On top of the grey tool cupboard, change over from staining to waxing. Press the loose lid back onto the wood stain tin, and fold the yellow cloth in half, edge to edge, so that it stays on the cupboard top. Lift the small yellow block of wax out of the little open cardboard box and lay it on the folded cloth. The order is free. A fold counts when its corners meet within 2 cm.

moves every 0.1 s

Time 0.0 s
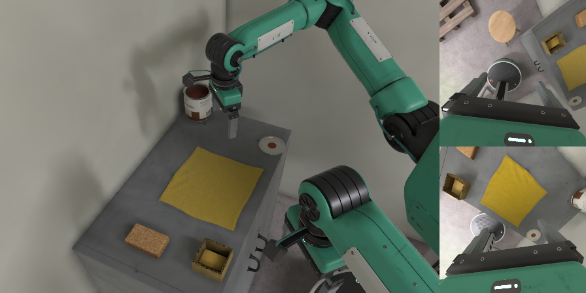C546 R503654430500600500465500594110e576595487 L539646323500600499464501593110e584602242

R502499500 L502499499
R508504506500504502500
R517513516501510504500
R521517521501512504500e517543525
R520516519501512504500e516541521 L502499501
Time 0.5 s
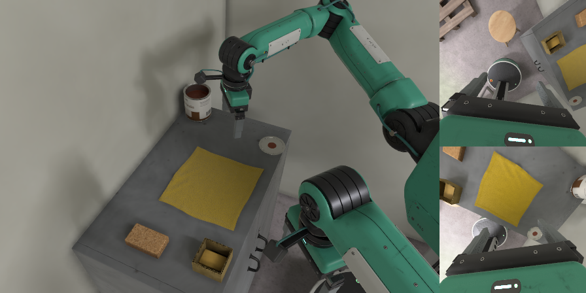C546 R509660437495600501478498597110e582606495 L539646323501600499464501593110e584602242

R517514515501511504500e519517513
R518514514501510504500e527487506
R523517519501513504500e536469502
R528522525501517505500e542466500
R530525529501518506500
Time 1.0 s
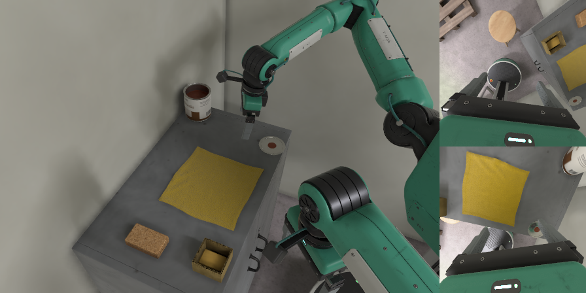C546 R520671447487599505503496600110e600600498 L539646322501600500464501593110e584602242

R530526528501518506500
R529526527501518506500
R528525526501517506500
R527526525501517506500 L501499498
R527528525502518506500
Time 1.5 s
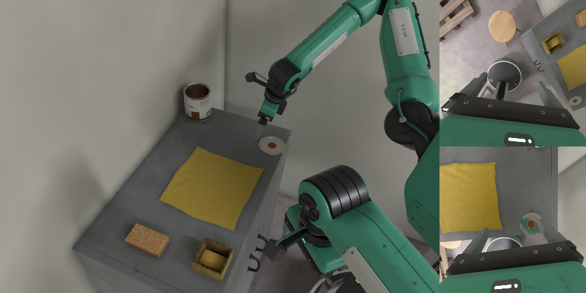C546 R535686462478597512537497593110e618588495 L539646323501600499464501593110e584602242

R526530524502518507500
R524533522501517507500
R521534519501515505500
R519534517501513504500
R515530514501508503500
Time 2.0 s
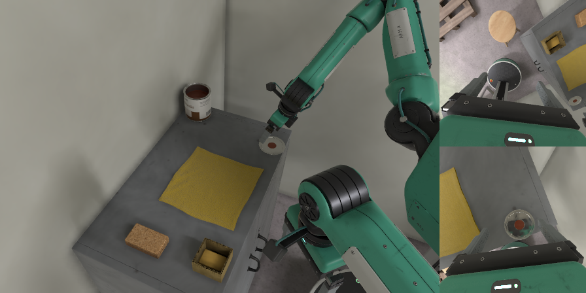C546 R546705473473594521561500579110e621589496 L539646323501600499464501593110e584602242

R512523510
R507512505
R503503501
hold
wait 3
R502498499
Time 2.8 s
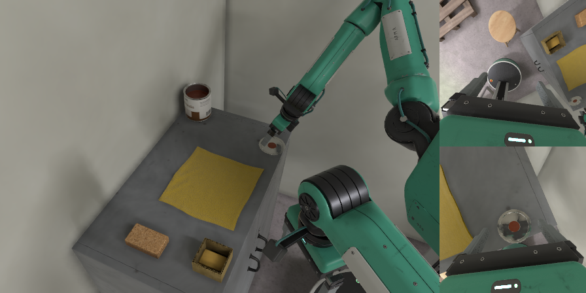C546 R548710475473594521562500578110e620592497 L539646323501600499464501593110e584602242

hold
hold
hold
R501509500
R501518501
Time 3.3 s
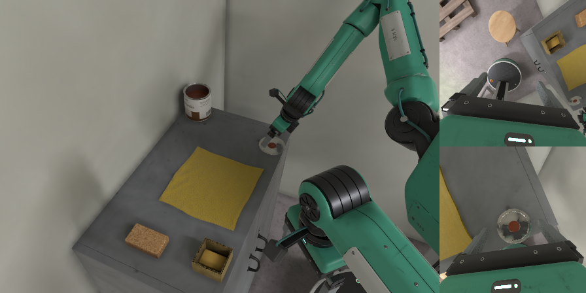C546 R549713475473594521562500579110e619593497 L539646323501600499464501593110e584602242

R501519501499500500500
R501515500
R501507500
hold
hold
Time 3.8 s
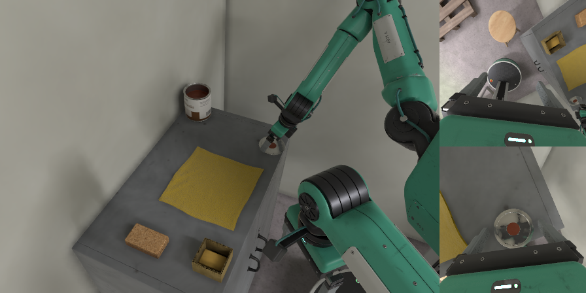C546 R548718475473594521562501578110e616597499 L539646323501600499464501593110e584602242

R502499499
hold
R501502499
R501504500
R501504500
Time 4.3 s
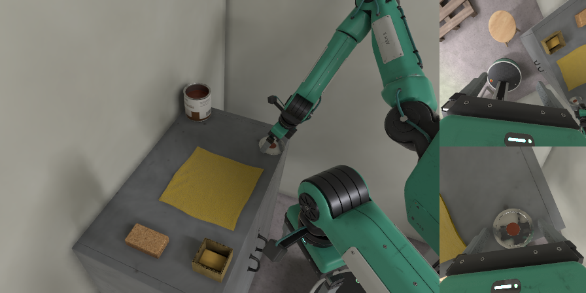C546 R549720476473594521562500579110e615598500 L539646323501600499464501593110e584602242

R501504499
R501505499
R501505500
R501504500
R502504499
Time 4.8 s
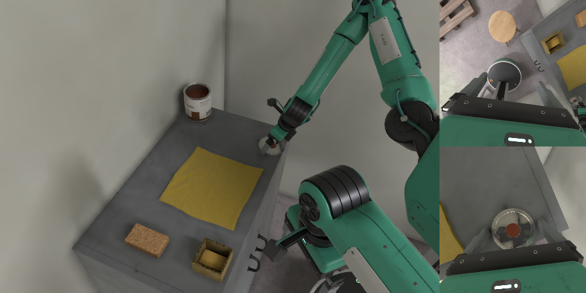C546 R548722475473594521562500579110e614600500 L539646323501600499464501593110e584602242

R501499499
hold
R501499500
hold
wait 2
R502499500500500500460
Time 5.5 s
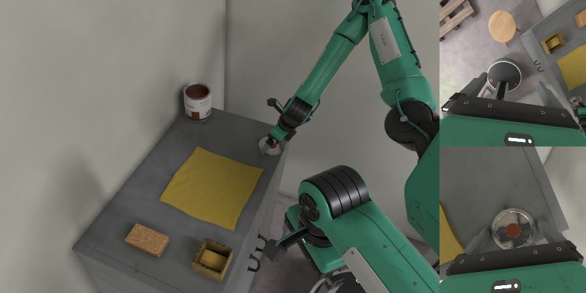C546 R548722475473594521562500579110e614600500 L539646323501600499464501593110e584602242

R502499500500500500460
R501499499500500500490
R501499499500500500490
R501499499500500500490
R501499499500500500490
R501496500
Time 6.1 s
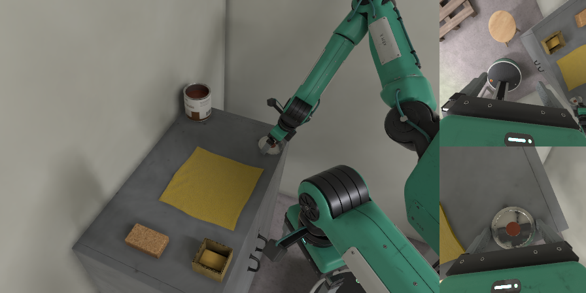C546 R548722475474594521562500579102e613600500 L539646323501600499464501593110e584602242

R499488501
R497478502
R495469503
R492462504
R490456506e516475488
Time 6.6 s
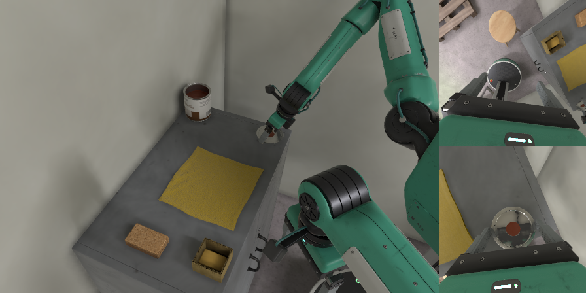C546 R546709477474594521562500579102e618591496 L539646323501600499464501593110e584602242

R486453509
R481454513
R475459516
R468467520
R463474523
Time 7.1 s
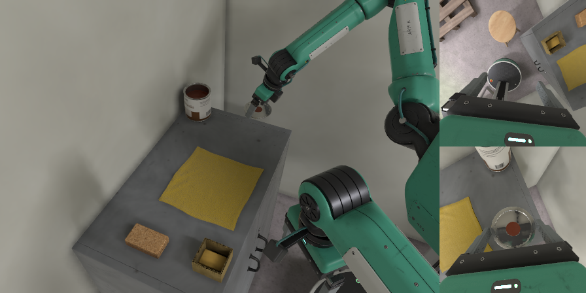C546 R531686487474594521562500578102e623582491 L539646323501600499464501593110e584602242

R461482526
R459488527
R458491527e474524512
R458492527
R458493528
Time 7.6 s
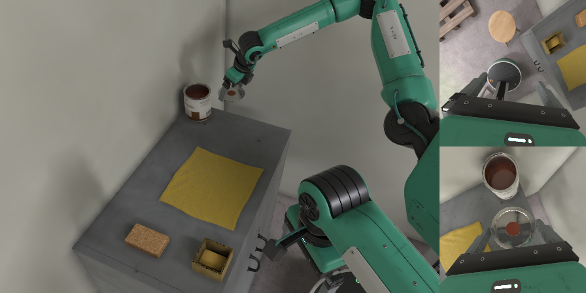C546 R507680502474594520562500578102e610592497 L539646323501600499464501593110e584602242

R458494527
R458493527
R459493527
R461493526501500501500
R466494523
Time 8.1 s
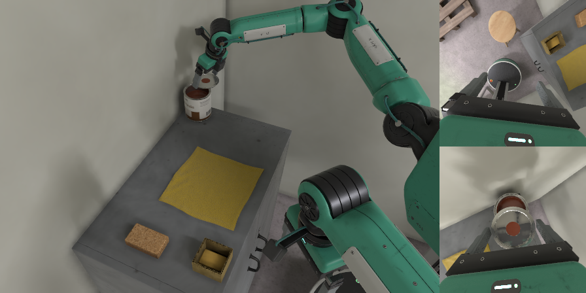C546 R484678516474594520562500579102e593609499 L539646323501600499464501593110e584602242

R473495518
R482496513e480538500
R492497507e489526500
Re495511500
hold
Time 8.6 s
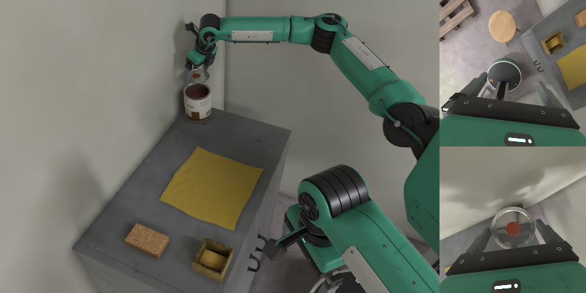C546 R477677521474594521562500578102e585622500 L539646323501600499464501593110e584602242

R502498499
R502502499
R501513500
R501522500
R501524500
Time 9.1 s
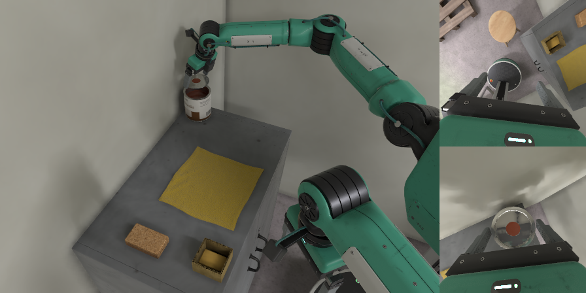C546 R477684521474594521562500578102e585623500 L539646323501600499464501593110e584602242

R501521500
R502516499
R502511499
R502504499
hold
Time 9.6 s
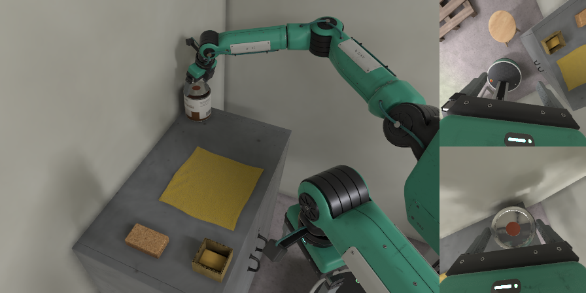C546 R477691521474594521562500579102e584625500 L539646323501600499464501593110e584602242

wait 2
R502499500
hold
R503500499
R503500499
R503501499
R502503499
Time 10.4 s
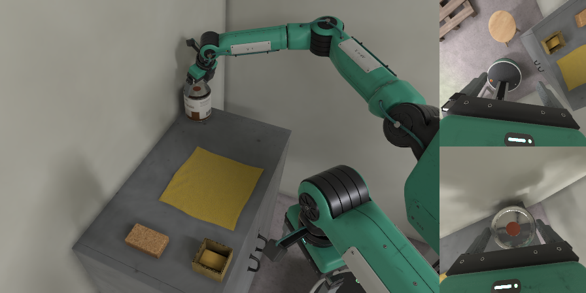C546 R477692521474594521562500579102e584624500 L539646323501600499464501593110e584602242

R502503499
R502503499
R502503499
R502499499
hold
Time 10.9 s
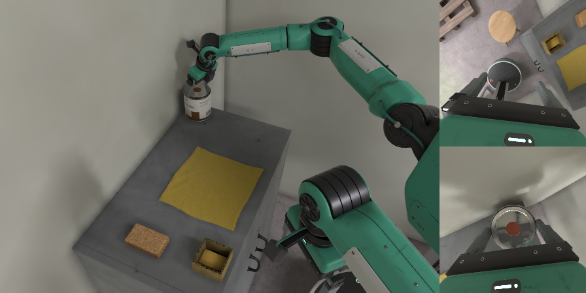C546 R477693521474594521562499579102e584624500 L539646323501600499464501593110e584602242

hold
hold
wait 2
R501498500
R501498500499500501510
R502498499
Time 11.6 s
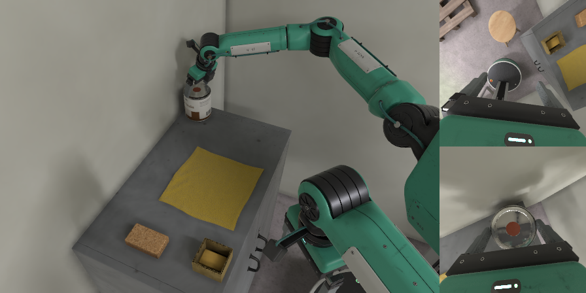C546 R477693521473594521562500579103e584624500 L539646323501600499464501593110e584602242

R502498499500500500500
hold
R502498500
R502493500
R502489499
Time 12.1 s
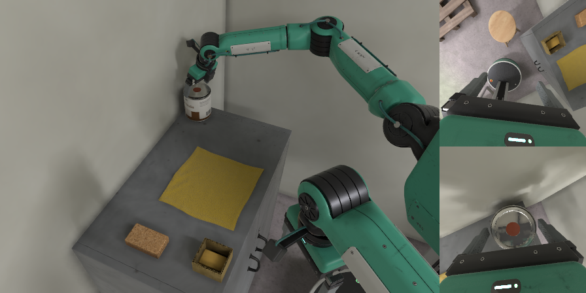C546 R477692521474594521562500578110e584624500 L539646323501600499464501593110e584602242

R502491499
hold
hold
R502499499500500500460
R502498499
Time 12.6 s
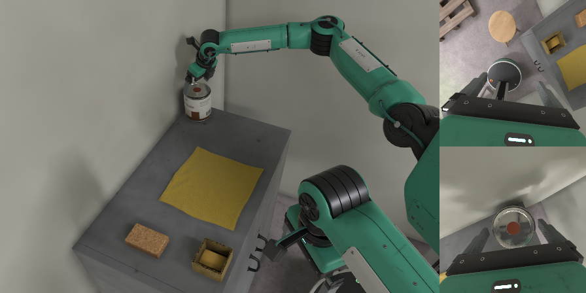C546 R477690521474594521562500578109e584624500 L539646323501600499464501593110e584602242

hold
hold
hold
R502500500
R502501500
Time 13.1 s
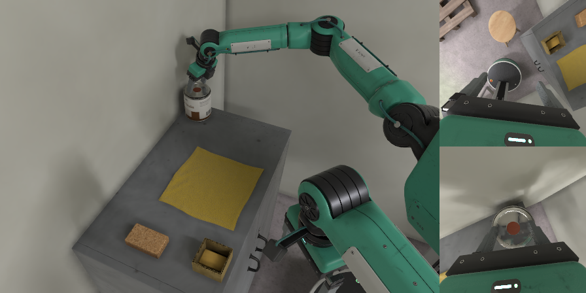C546 R477690521474594521562500578070e584624500 L539646323501600499464501593110e584602242

R502501499
hold
hold
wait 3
R503498499
hold
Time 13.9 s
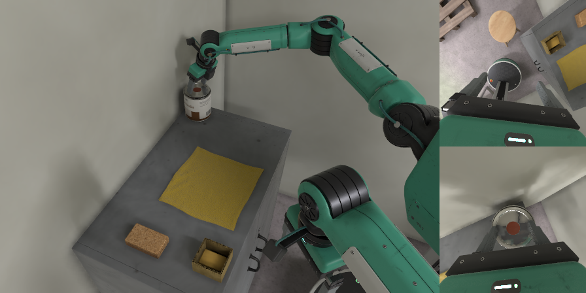C546 R478691521474594521562500578070e584624500 L539646323501600499464501593110e584602242

hold
hold
R502500499
R502503499
R502505499
R502505499
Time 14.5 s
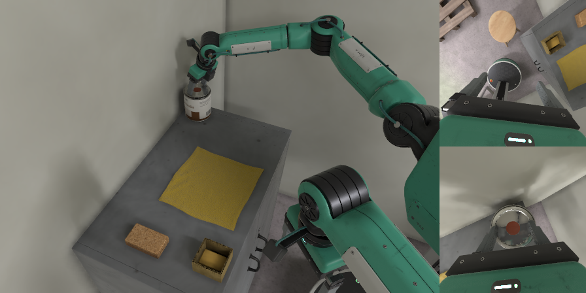C546 R478692521474594521562500578070e584624500 L539646323501600499464501593110e584602242

R502507499
R502509499
R501512500
R501514500
R502515499
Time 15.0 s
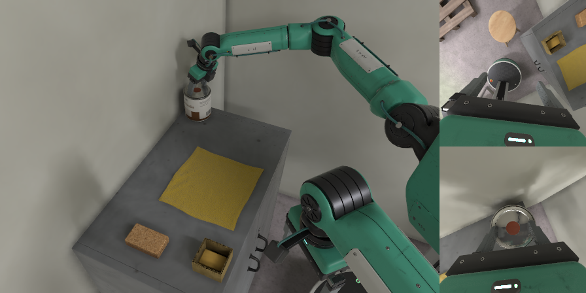C546 R478692521473594522562500578070e584624500 L539646322500600500464501593110e584602242

R501516499
R501517499499500499500
hold
hold
R502518500
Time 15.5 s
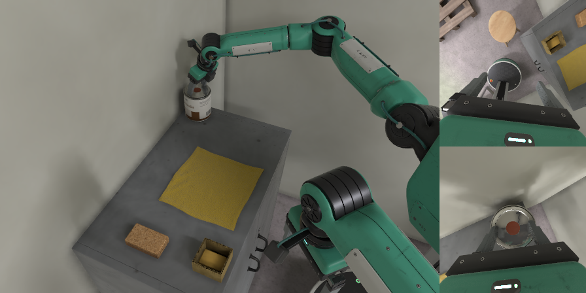C546 R478692521472593522562500578070e584624500 L539646322500600500464501593110e584602242

hold
hold
hold
R501506499
R502494498 L499501504
R508482491 L497509513
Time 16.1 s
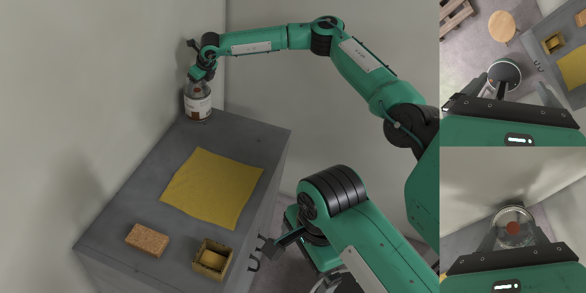C546 R478692521474594521562500578070e584624500 L538647324501600499464501593110e584602243

R515472480 L495517521500501501500
R524474468500499500500 L493523526500505505500
R531486459499497499470 L491527530501509510460
R533499456499496499500 L490528533501511513460
R533506455499496498500 L490528534501513514460
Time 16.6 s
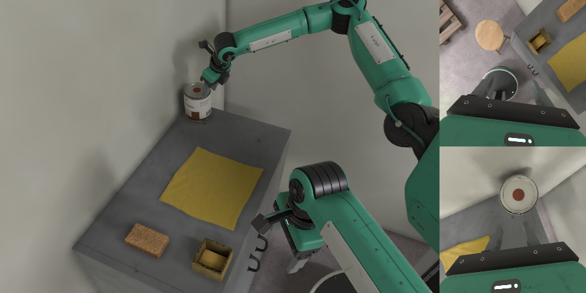C546 R491684502473594520559500581040e594605499 L533661340486599501478496597072e577607253

R533509455498496498500 L489528534501513514460
R533510455498496498500 L489527533501513514476
R534510455498496498500 L490527533501513514500
R533509455499496498500 L490527532501513514500
R533509455499496498500 L490528533501513514500
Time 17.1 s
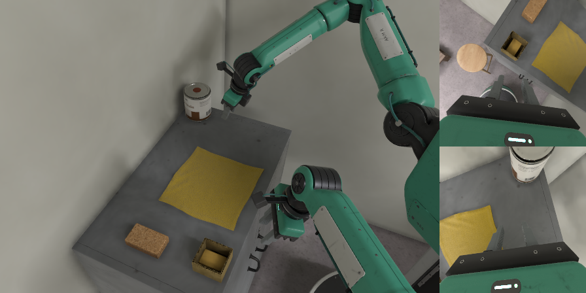C546 R509690477475596516553500585040e601595497 L526677359463593508504493600040e571614263

R533510455498496498500 L489528534501513514500
R533511456498496498500 L489527534501513514500
R533511455499496499500e498503501 L489527534501513515500
R533512455499496499500 L489527533501513514500
R532514456499496498500 L490527533501513514500
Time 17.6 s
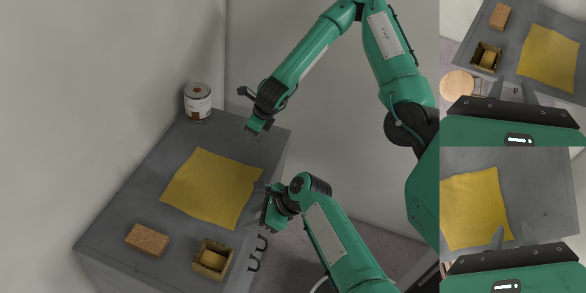C546 R526696453477596512547500589040e602593496 L520692377445581520529495596040e567623276

R530515459499496498500 L490527532501513514500
R527516463499497499500 L490526531501512513500
R523514470499498499500 L492522527501508509500
R517511478 L495517521
R510506488 L498508511500501502500
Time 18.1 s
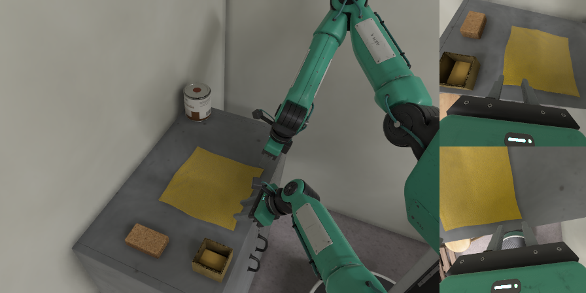C546 R538704437478597510543500590040e595601498 L515704392437571530542500591040e565634287

hold
hold
L501499498
hold
hold
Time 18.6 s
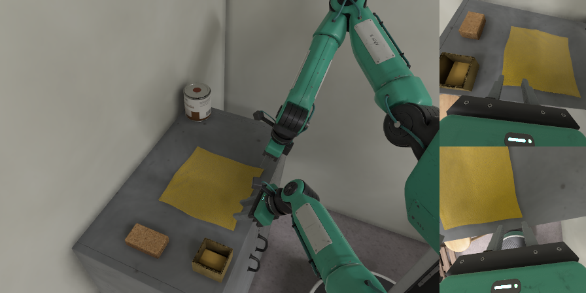C546 R538704437478597510543501590040e594602498 L515704391436571530543500590040e565634288

hold
R500500500 L502498499
hold
hold
hold
R493512503 L493512503
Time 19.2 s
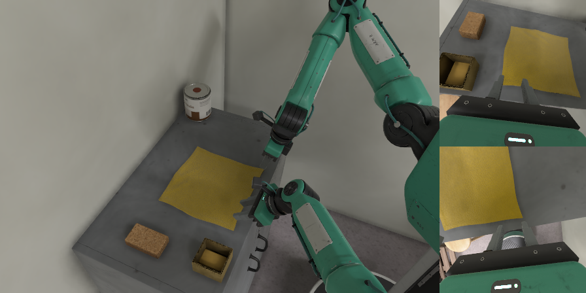C546 R538704437478597510543501590040e594602498 L515704391436571530543500590040e565634288

R485525507 L484524506
R481530510501500501500 L481529508
R482528510 L482526507
R487522507 L487520506
R491514504 L492513503501500500500
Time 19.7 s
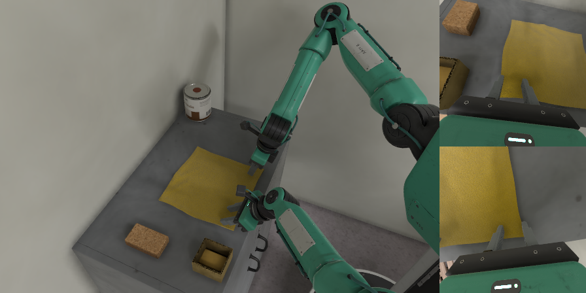C546 R528719442478597511543500590040e587615499 L505718395436571530543500590040e566644296

R496506501 L497506501
R500501500500500501500
hold
hold
R501499499
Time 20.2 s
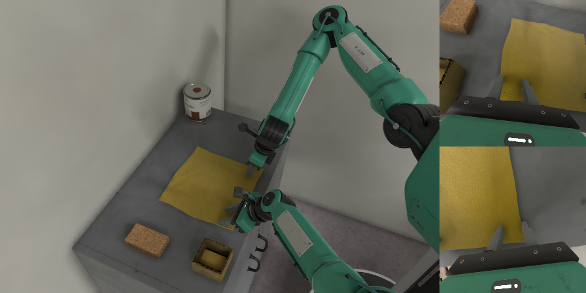C546 R527721442477597511543500590040e587616499 L504719396436571530543500590040e566645297

R501500499 L501500499
R502501499 L501501499
R502501499
R502501499
R502502499
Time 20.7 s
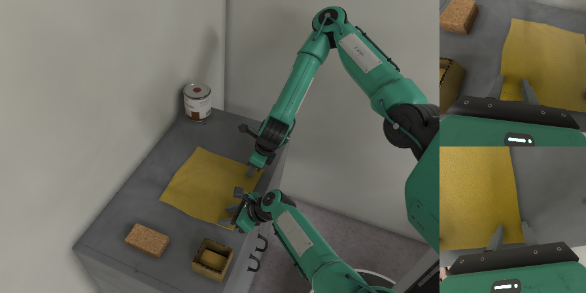C546 R527721442477597511543500590040e586617499 L504719396436571530543500590040e566645297

R501502499500500500490 L501501500500500500490
R501501498 L501501501
R500502497500500500490 L502501503500500500490
R499502496500500500490 L503501504
R499501495500500500490 L503501504500500500490
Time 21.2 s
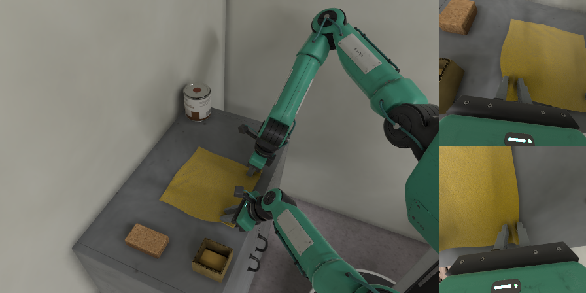C546 R527722441476597511543501590020e586619499 L504720397436570530543500590020e566646298

R499501495500500500490 L504501504
R499501495500500500494 L504501504500500499495
R499502495500500500495 L504501505500500499495
R499502495 L504501504
L503501503
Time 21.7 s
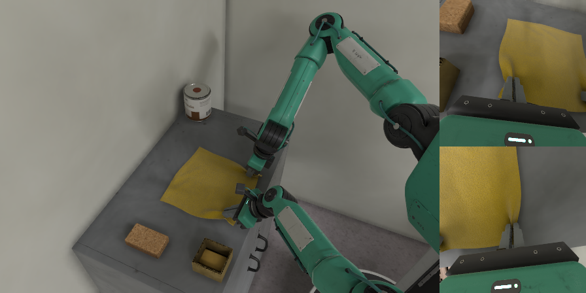C546 R526721438476597511543500590005e585622500 L505720399436570530543500590004e567646300

R500501498
R500501499500500500490
L501502500
hold
R501502499
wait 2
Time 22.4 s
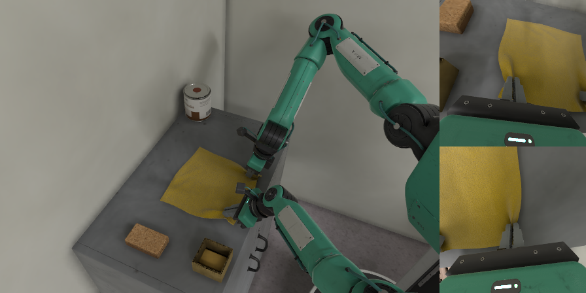C546 R526721438476597511543500590004e584623500 L505720400436570530543500590004e567646300

R501492499 L502492500e501511494
R501480498499500499500 L503480499500500500500
R502467496499500498500 L505467496501500501500
R505458494499500498500 L508457494501500502500
R509454491499500498500 L510453491501500502500
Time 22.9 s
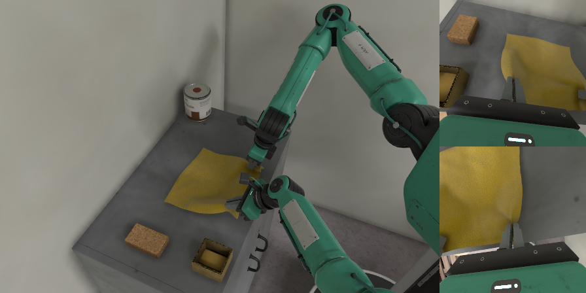C546 R527707436479597509543501590004e588615499 L508705398435569531543500590004e566642295

R511452489499500498500 L511452489
R512453487499500497500 L512453487501500501500
R513454486499500497500 L513454486501500502500
R516455485499500497500 L516454486501500502500
R520456485499500497500 L519455485501500502500e503478482
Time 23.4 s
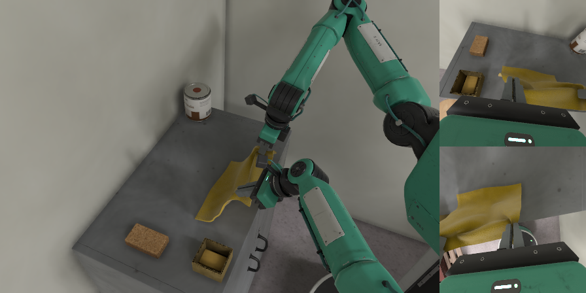C546 R534681429484598508543500590004e594606499 L515679391433567532543500590004e566626284

R523458484499500498500 L522458484
R524460484499500498500 L523461484500500502500
R523467486499500497500 L522467486
R520476489 L519475490501500501500
R510498494499500499500 L510498495
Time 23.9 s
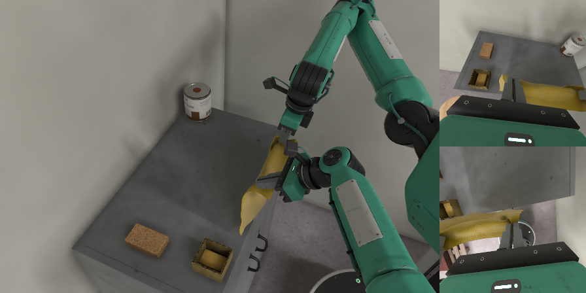C546 R545664422487599506542500591004e598603499 L525663384431564533543500590004e569614274

R499519499 L500519500
R488528505 L488528505
R480525509 L480526509
R474516513 L475517512
R470506514 L471508514
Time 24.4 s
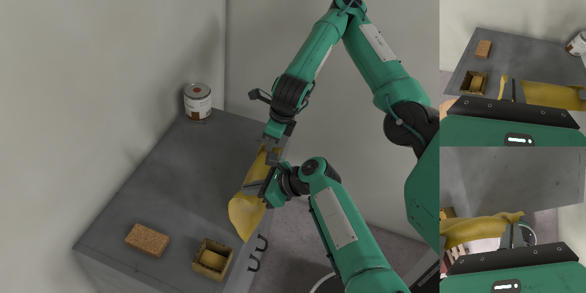C546 R534676427488599505542500591004e594607500 L515675388431565533543500590004e567622278

R468502515 L469502515
R467502516 L467502515
R468507515 L468507514
R471514513 L471514513
R476522511 L477522511
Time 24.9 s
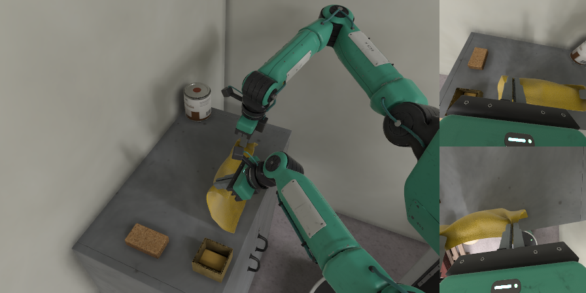C546 R517682435488599505542500591004e588616500 L498680397432565533543500590004e566627290

R482528508 L482529509
R487532506 L487532506
R491534504 L492534504
R500533500 L501534500
R509532496 L509532496
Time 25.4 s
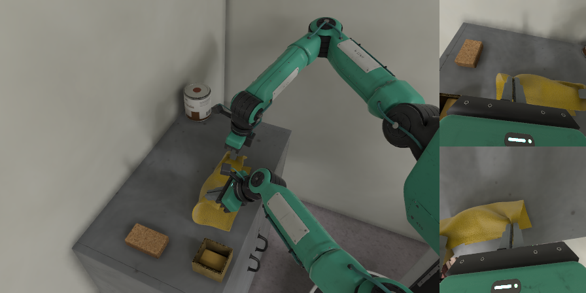C546 R512700438488599506543500591004e583625499 L493699399431565533543500590004e566638297

R512526494 L513526493
R511518494 L512518493
R508509497 L508510497
R504502499
hold
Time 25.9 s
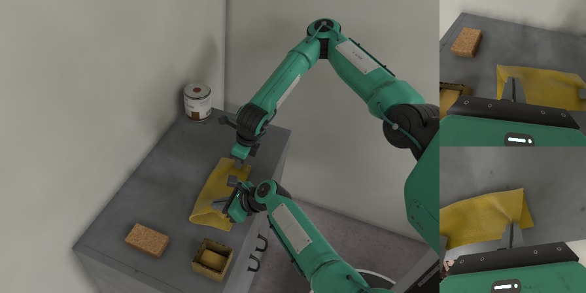C546 R516708436487599506542500591004e583626499 L496706398431565533543499590004e566643295

hold
hold
hold
L502498499
R501498499
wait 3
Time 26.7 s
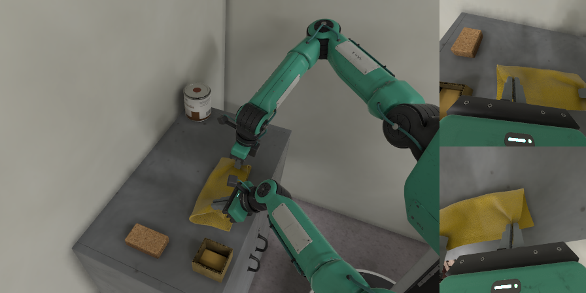C546 R515707436487599506542500591004e582626499 L497706397431565533543499590004e566643295

R501508503500497500500 L505507500500496501500
R499516506500493500500 L508515501500492501500e502517513
R499517507500493500500 L509517503500492500500e504524512
R499514506500494500500 L507514502499493500500e505526510
R500508503 L505508499e504520505
